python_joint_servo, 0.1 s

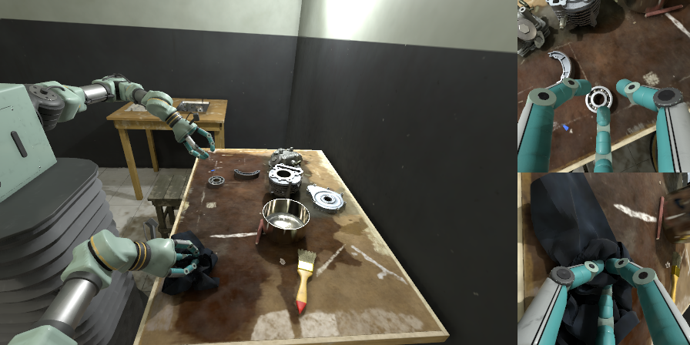R joints 62 38 -94 127 36 -69 143, 470 -26 18, 58 49 -65, 81 -45 38, 2, tips 0 -8 148, 7 6 148, -8 7 148. L joints 53 86 -58 131 -137 56 -47, 473 353 152, 69 -22 -69, -6 -97 25, 35, tips 0 26 147, 22 -13 147, -22 -13 147. Torso joints 274. Camera 593 -472 556, 9 86 -51, 100 -7 5
right.servo_j([1.086, 0.664, -1.643, 2.222, 0.620, -1.210, 2.499])
right.gripper.move(0.002)
right.move_thumb(0.000, -0.008, 0.148)
right.move_index(0.007, 0.006, 0.148)
right.move_middle(-0.008, 0.007, 0.148)
left.servo_j([0.917, 1.498, -1.005, 2.294, -2.383, 0.984, -0.822])
left.gripper.move(0.035)
left.move_thumb(0.000, 0.026, 0.147)
left.move_index(0.022, -0.013, 0.147)
left.move_middle(-0.022, -0.013, 0.147)
torso.move(0.274)

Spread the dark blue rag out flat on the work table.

right.servo_j([1.073, 0.539, -1.634, 2.187, 0.650, -1.320, 2.560])
right.gripper.move(0.028)
right.move_thumb(0.000, 0.017, 0.132)
right.move_index(-0.022, -0.013, 0.124)
right.move_middle(0.021, -0.012, 0.124)
left.servo_j([0.917, 1.497, -1.005, 2.293, -2.382, 0.984, -0.823])
